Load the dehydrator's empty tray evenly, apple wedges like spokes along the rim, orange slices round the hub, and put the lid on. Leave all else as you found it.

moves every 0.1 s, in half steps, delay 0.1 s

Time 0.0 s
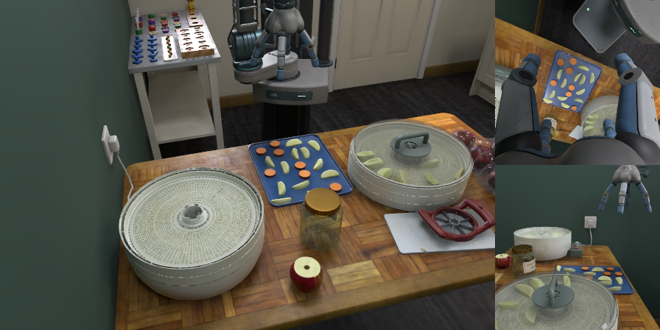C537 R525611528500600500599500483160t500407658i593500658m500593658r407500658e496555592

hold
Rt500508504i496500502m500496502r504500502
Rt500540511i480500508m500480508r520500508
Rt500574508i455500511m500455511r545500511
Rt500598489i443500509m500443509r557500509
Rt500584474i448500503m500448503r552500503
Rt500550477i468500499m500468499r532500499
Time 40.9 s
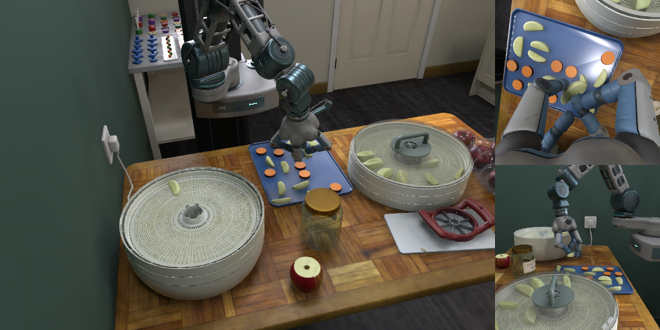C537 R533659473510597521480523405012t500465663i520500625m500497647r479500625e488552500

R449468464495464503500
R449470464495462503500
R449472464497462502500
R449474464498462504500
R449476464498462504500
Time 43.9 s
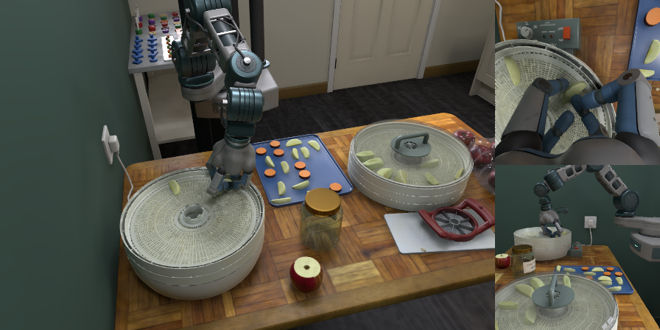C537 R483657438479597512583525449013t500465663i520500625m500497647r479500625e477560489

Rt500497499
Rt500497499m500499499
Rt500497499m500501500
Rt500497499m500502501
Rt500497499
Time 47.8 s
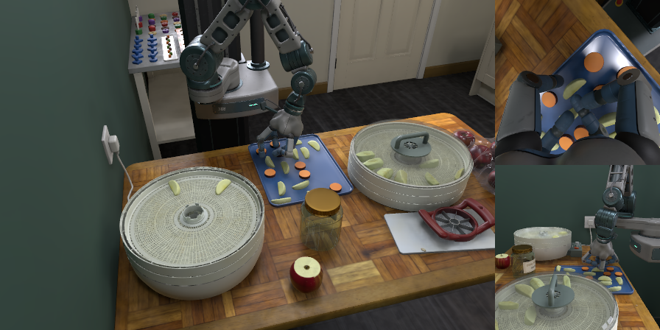C537 R517682506467594490590535526022t500454657i520500625m500496647r479500625e507558522

R500526500
R500516500
R500506500
hold
hold
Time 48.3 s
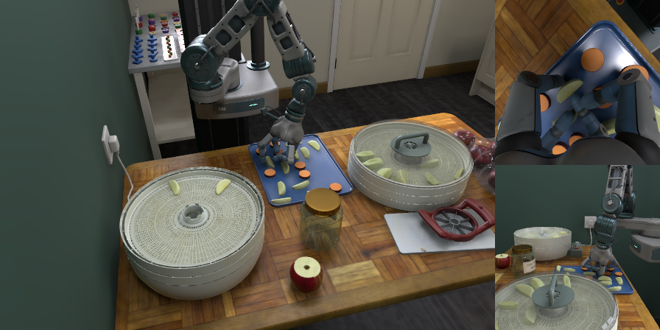C537 R518688506467594490590535526022t500454657i520500625m500496647r479500625e511561522

Rt500503502
hold
hold
Rt500503501
Rt500503501
Rt500503501
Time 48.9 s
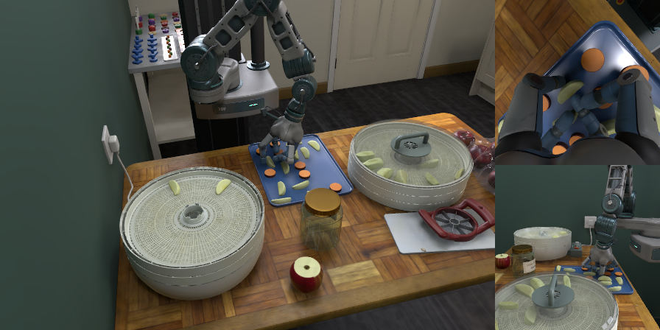C537 R518688506467594490590535526019t500458660i520500625m500496647r479500625e511561522

Rt500503501
Rt500504501
Rt500505500
Rt500505500
R500502500t500506499
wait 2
Rt500505499
R500500500501500497500
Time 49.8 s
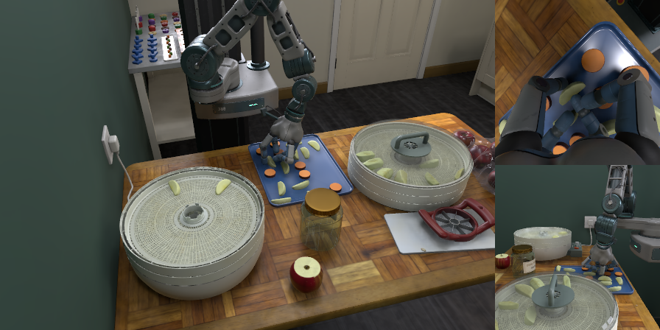C537 R517687506466594490590535526014t500463661i520500625m500496647r479500625e511561522

R500496500
R500490500m500499500
R500482500
R500472500t500503500m500497498
R500464500t500504500m500496497
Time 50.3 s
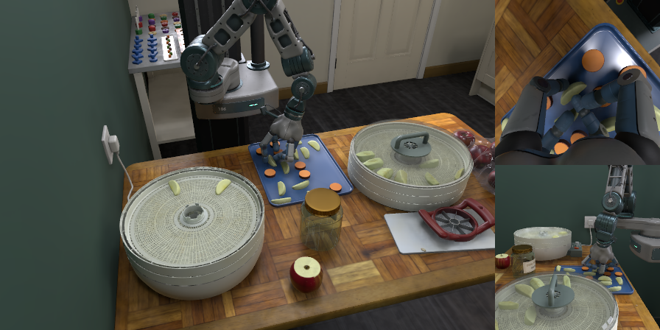C537 R518685506467594490590534526013t500466661i520500625m500498648r479500625e509559522

R500462500t500504499
R500466500
R498478501
R500490500
hold
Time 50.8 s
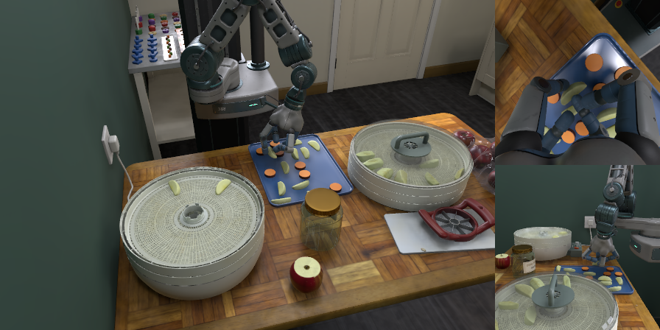C537 R517677506468594490590534526012t500467661i520500625m500498648r479500625e503554523

hold
hold
R498492497
R493480493500502500500
R483466478500504500500
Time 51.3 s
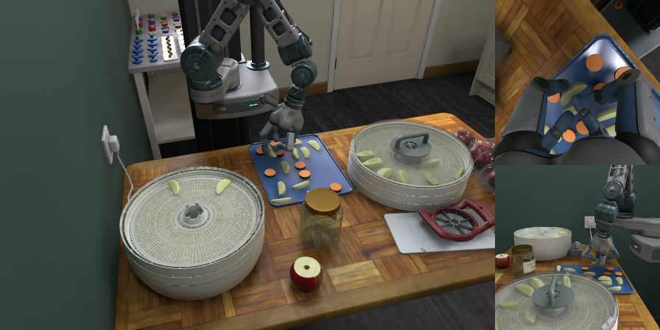C537 R517675506467594491590534526012t500467661i520500625m500498648r479500625e502554523

R470456463499506498500
R456448446501508497500
R445444433501510497500
R438446424499512496500
R436450420499512496500
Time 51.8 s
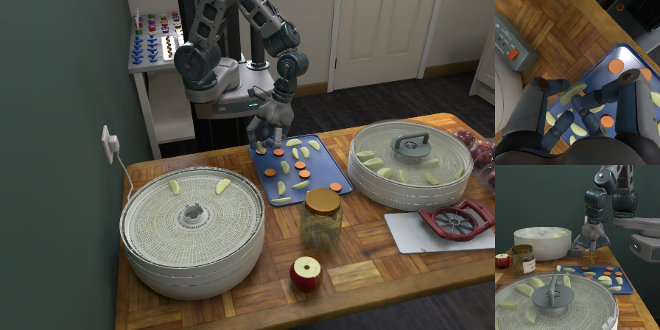C537 R507663493469595493593532520012t500467661i520500625m500498648r479500625e488548521

R435452419501512497500
R435456419501512497500
R434462417501512497500
R433466415498512497500
R431472414498512497500
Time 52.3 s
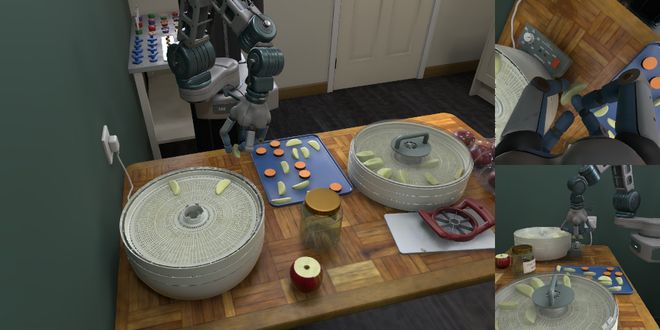C537 R490651472472596497596528510012t500467661i520500625m500498648r479500625e473545517

R433480415501512497500
R435492419501512497500
R440504427499512498500
R452518441499510498500
R464530454499506498500
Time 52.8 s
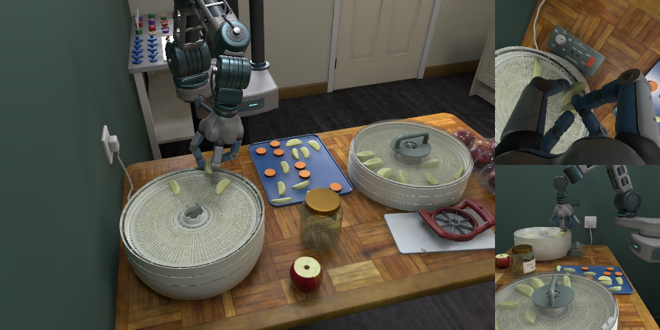C537 R473649451475597501597525500012t500467661i520500625m500498648r479500625e467548508

R478536471499504498500
R488536486
R497528495
R499518498
R500508500
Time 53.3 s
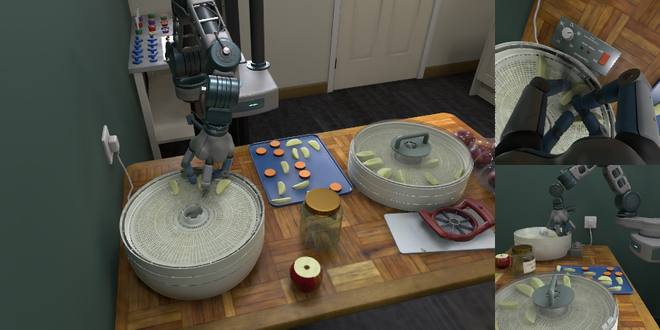C537 R469657445476597501597524497012t500467661i520500625m500498648r479500625e467553500

Rm500498498
Rm500497497
Rm500496497
hold
Rm500495496
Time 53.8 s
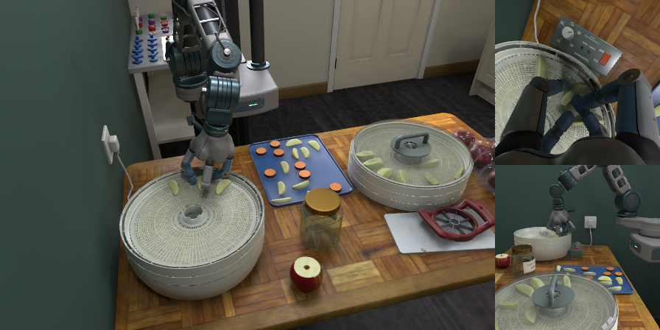C537 R469657445476597501597524497012t500467660i520500625m500498648r479500625e467553500

Rt500497499
hold
Rt500497499
Rt500497499
Rt500497499m500498499
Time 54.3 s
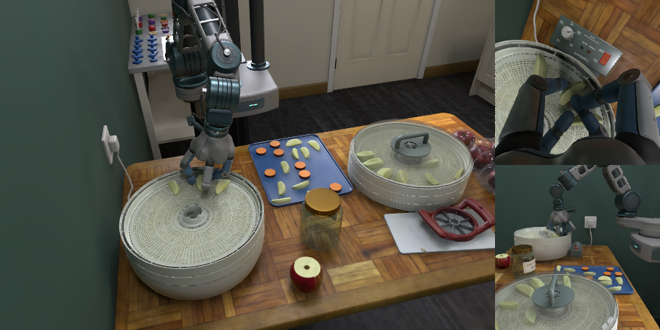C537 R469658445476597501597524497013t500463660i520500625m500495646r479500625e467553500

Rt500496499m500499500
Rt500494500m500501501
Rt500495500m500502502
Rt500495499
hold
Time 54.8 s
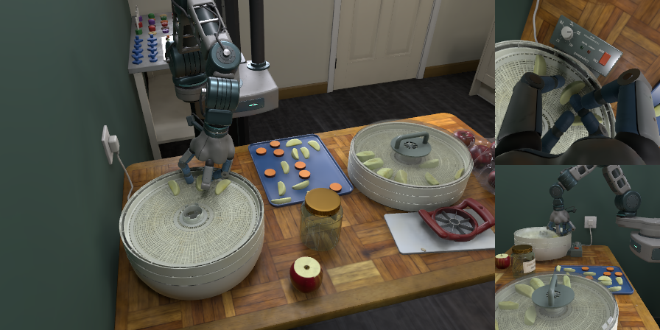C537 R469658445476597501597524497020t500456659i520500625m500495646r479500625e467553500

Rt500499499
hold
Rt500501500
R500498500
R500490500
R502482503500502500500
R509470513500506500500e491488518
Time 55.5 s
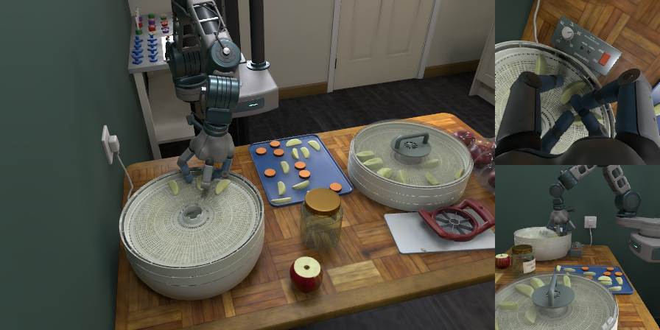C537 R469656446476597501597524497022t500455658i520500625m500496647r479500625e467553500

R517462525499510498500
R527468547499518498500
R540484565499526498500
R551502579499530498500
R553516588499534496500
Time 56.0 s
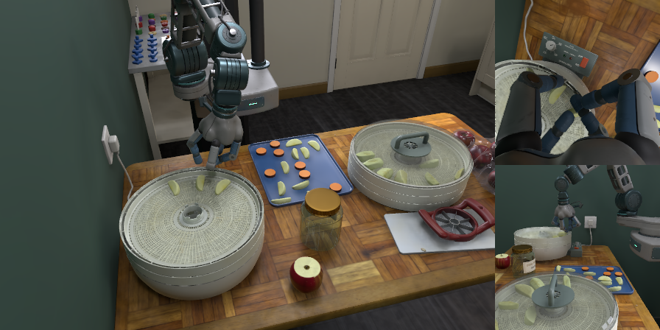C537 R476650457477597503596523482022t500455658i520500625m500496647r479500625e465548508

R554528589499536496500
R553536588501536497500
R554542587501534497500
R553544585502534496500
R552546583503534498500
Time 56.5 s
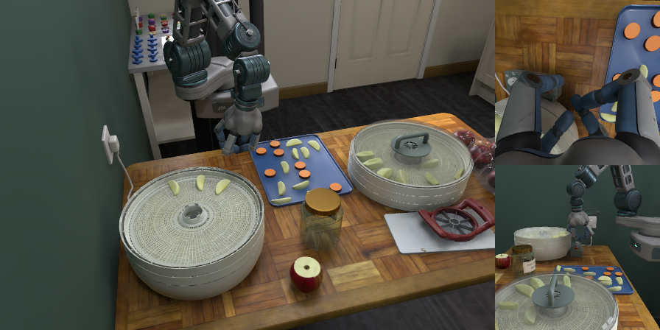C537 R490658480481598508586520453022t500455658i521500625m500496647r479500625e468545515

R552550583502532499500
R551552582502532499500
R550552580502532499500
R545550573502530499500e545516498
R540546565502526499500
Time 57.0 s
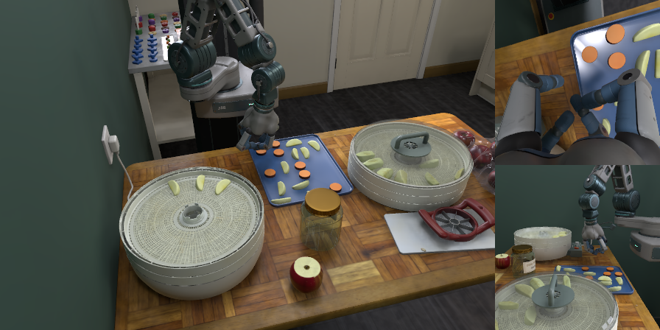C537 R503671501485598514568521430022t500455658i521500625m500496647r479500625e479547515

R531538552502522499500
R524532539502516499500
R518522526502510499500
R510514515501506497500
hold
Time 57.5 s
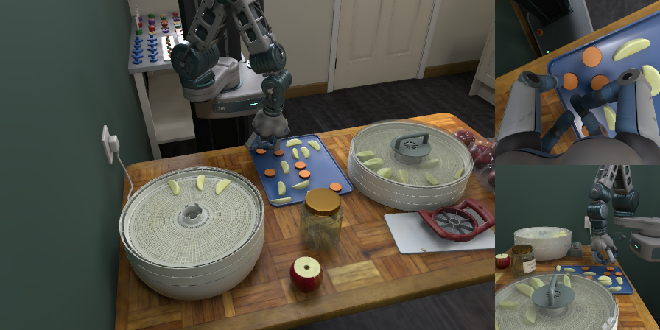C537 R510680513487598517557521421022t500455658i521500625m500496647r479500625e490551515

R501502502
R500500500
hold
hold
Rt500491501
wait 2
Rt500494500
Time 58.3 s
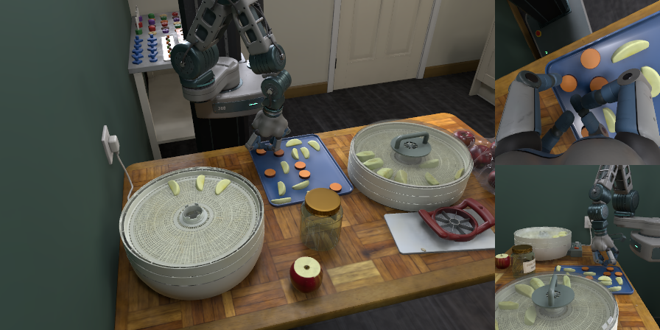C537 R510681513488598517556521420028t500448659i520500625m500496647r479500625e490551515

Rt500494499
hold
Rt500495499
hold
hold
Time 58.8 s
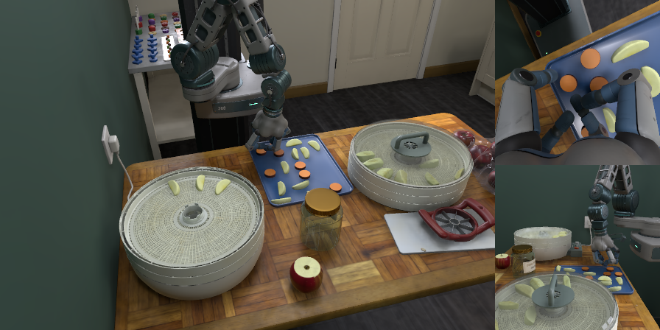C537 R510680513488598517556521420037t500440658i520500625m500496647r479500625e490551515

R500510500501500502500
R499520498
R499528498
R497530499
R498526501
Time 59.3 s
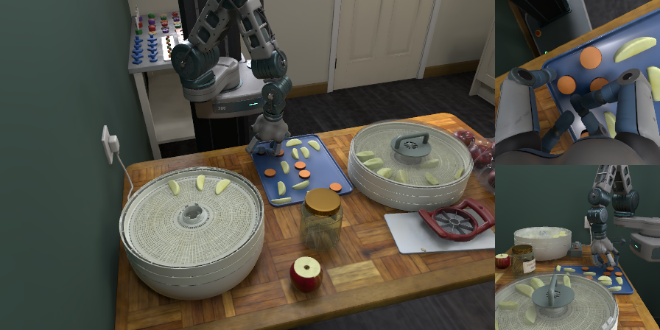C537 R510685513487598518556522420038t500438657i520500625m500496647r479500625e493554513

R500516500
R502506499
R500502500
Rm500503501
Rm500503501
hold
Rt500507500m500501501
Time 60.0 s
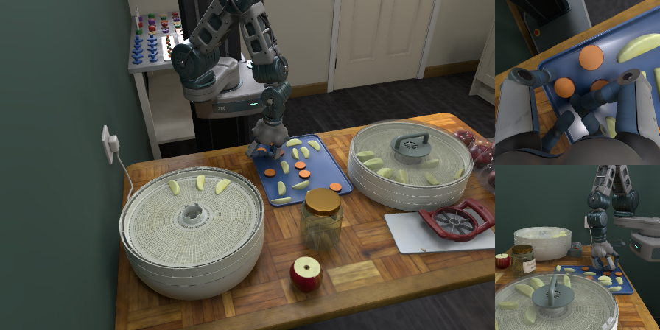C537 R510688513488598518556522420038t500438657i520500625m500495645r479500625e496556511

Rm500500501
Rt500507500m500498500
Rt500506500
Rt500506500
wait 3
Rm500498498
hold
Rm500499499
hold
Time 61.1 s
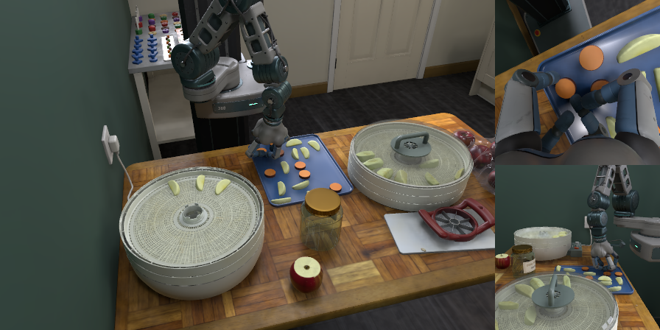C537 R510688513487598518556522420030t500446658i520500625m500495646r479500625e496556511

hold
R500498500
R500492500
R500484500m500499499
R500476500m500497498
R500468500
R498464501
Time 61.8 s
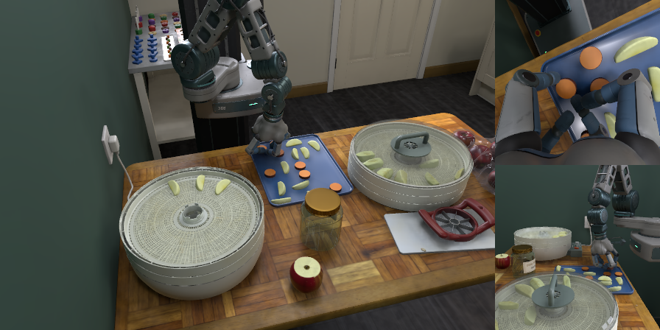C537 R510684513488598517556521420030t500447658i520500625m500496647r479500625e494554513

R498466501
R500472500
R500482500
hold
hold
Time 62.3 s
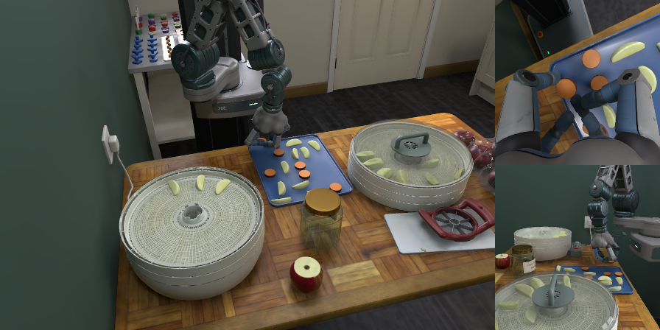C537 R510677513488598517556521420030t500447658i520500625m500496647r479500625e488549516

hold
R501490497
R497478492500498500500
R491462477500494500500
R485450460500490500500
R474442438499486498500
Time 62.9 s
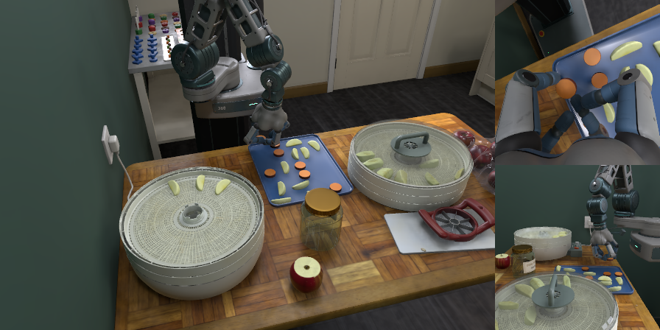C537 R509672511487598517558521421030t500447658i520500625m500496647r479500625e484547517

R465442420499482498500
R460446409500480500500
R459452404498478501500
R460456402498476501500
R457460398498476501500
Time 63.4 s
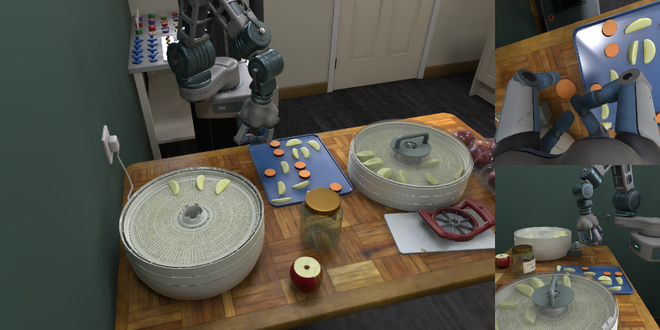C537 R501658490486598515570520432030t500447658i520500625m500496647r479500625e472544517

R456466397498476501500
R456472397498474501500
R455476395498474501500
R457480394498476501500
R456488392499476503500
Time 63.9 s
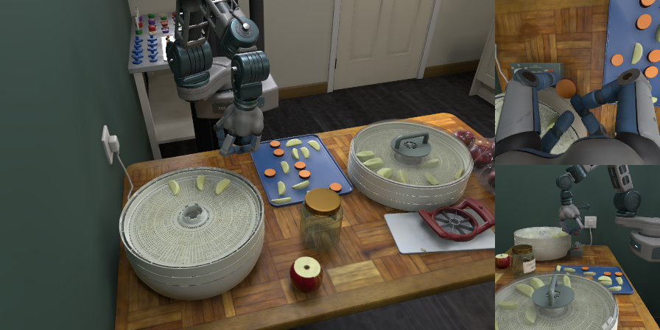C537 R489649463484598511584519449030t500447658i520500625m500496647r479500625e469547509

R457496394499474503500
R458506400498476501500
R462514409498478501500
R471528425497482502500
R478538443497486502500
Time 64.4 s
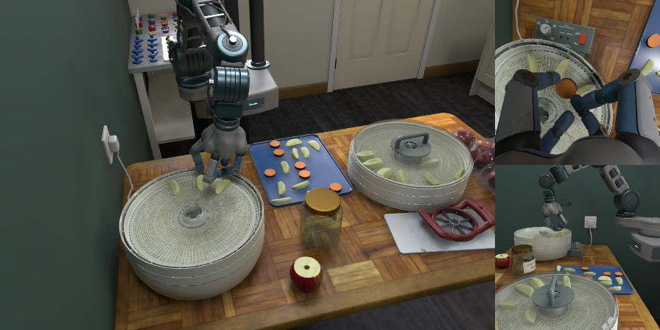C537 R478648437482598508592520468030t500447658i520500625m500496647r479500625e471555494

R486542461498490501500
R491538477
R498530489498498501500e499518488
R499520498e497512495
hold
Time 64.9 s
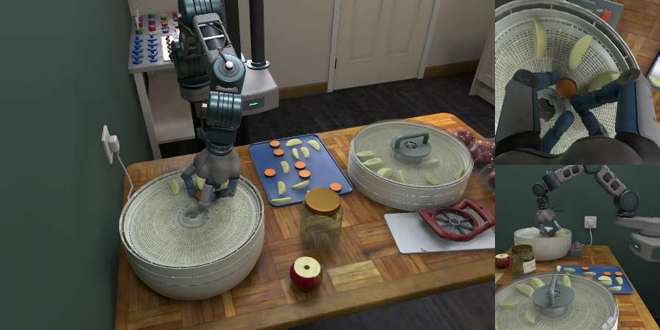C537 R475657428480598506594521475030t500447658i521500625m500496647r479500625e472563486

hold
R502500499
hold
hold
Rt500492500m500499500
hold
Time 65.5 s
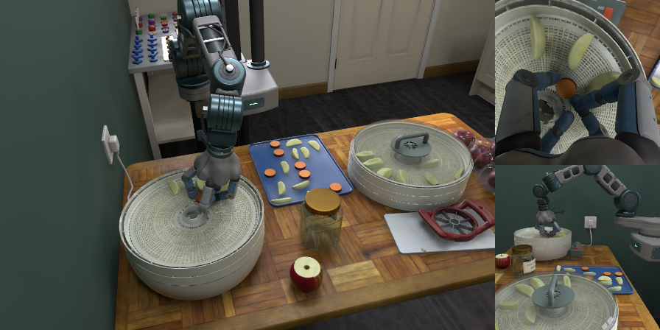C537 R475659428480598505594521474030t500447658i521500625m500496647r479500625e472563486

Rt500492500
Rt500494500m500501500
Rt500498500
hold
Rt500501500
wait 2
R501490502
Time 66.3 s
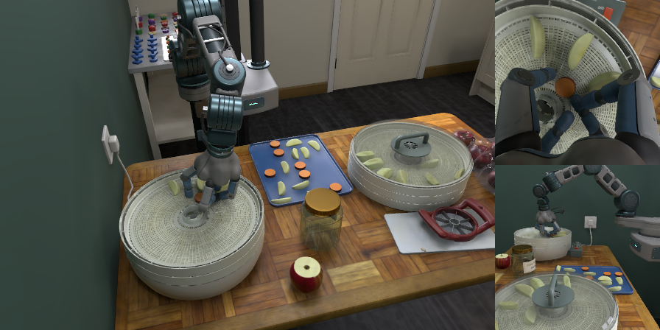C537 R475659428480598505594521474040t500437658i521500625m500496647r479500625e472563486

R503478505
R512462518500502500500
R521454534500504500500
R536458560500508500500
R548472581500512500500
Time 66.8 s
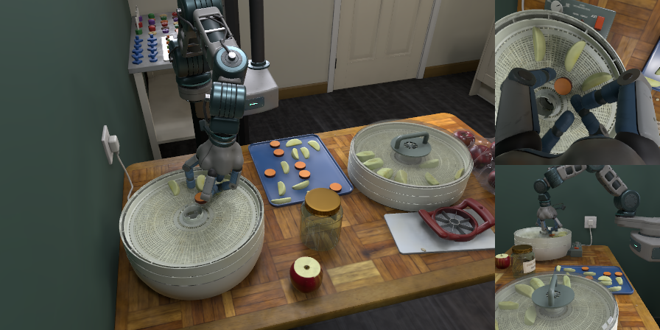C537 R477652432480598505594520473040t500437658i521500625m500496647r479500625e472559491

R559488593500514500500
R562500598502516499500
R562510598503516501500
R561518596503514501500
R563524595502514499500
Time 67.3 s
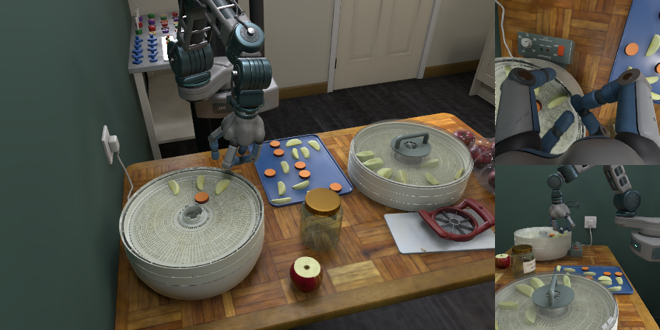C537 R491649455481598507590521461040t500437658i521500625m500496647r479500625e473550505

R561528596502514499500
R560532595502514499500
R560536595502514499500e521502520
R559540593502514499500
R556542593502514499500
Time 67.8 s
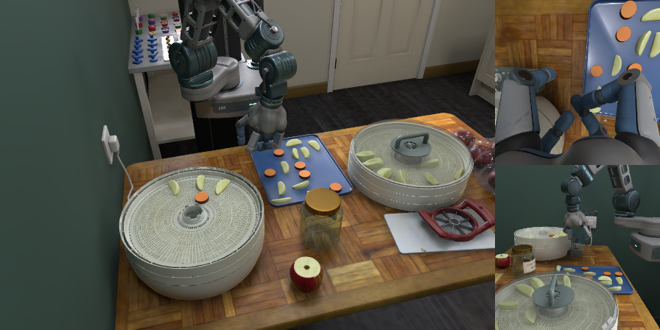C537 R507657480482598509584521451040t500437658i521500625m500496647r479500625e478547512

R558548589502514499500
R556552585502512499500
R549554578502512499500
R545556569502510499500
R533554552502508499500
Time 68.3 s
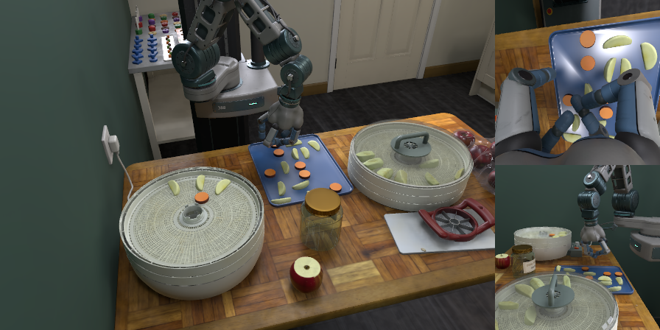C537 R521669503483598512578521441040t500437658i521500625m500496647r479500625e491550515

R522546536
R511534519502502499500
R506524508
R501512502
hold
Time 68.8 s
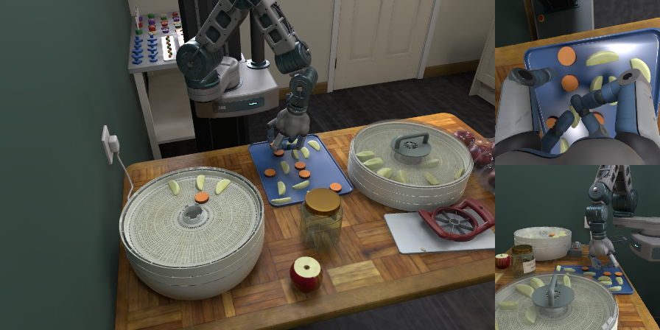C537 R526680512483598514575522438040t500437658i521500625m500496647r479500625e501555515

hold
R500508500
R503520501
R503528501
R502530499
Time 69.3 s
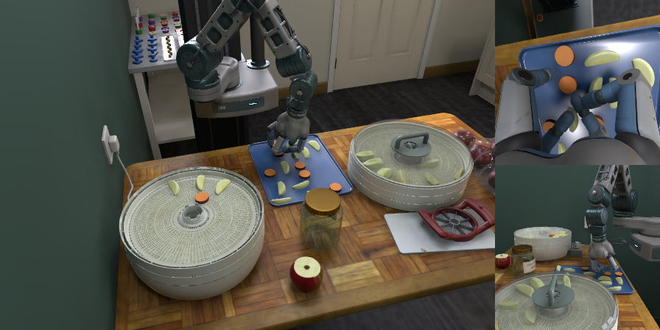C537 R527683512483598514575522438040t500437658i521500625m500496647r479500625e503557515

R500524500
R500516500499500498500
hold
hold
Rm500500501
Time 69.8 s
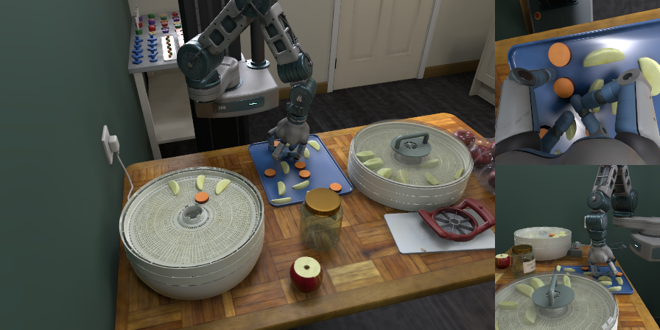C537 R527688512484598513576521438039t500437658i521500625m500496646r479500625e506560513

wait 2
R500502500t500508500
Rm500501501
Rt500508500m500502502
Rt500507499m500503502
Rt500507499m500503502
hold
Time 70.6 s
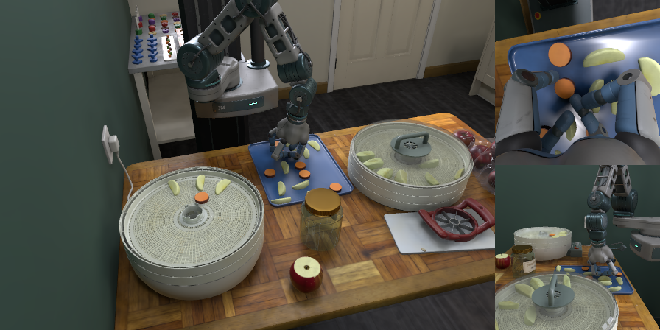C537 R527688512484598513576521438031t500444658i521500625m500495646r479500625e506560513

Rm500503502
hold
hold
R502498499
R502492499
R500484500
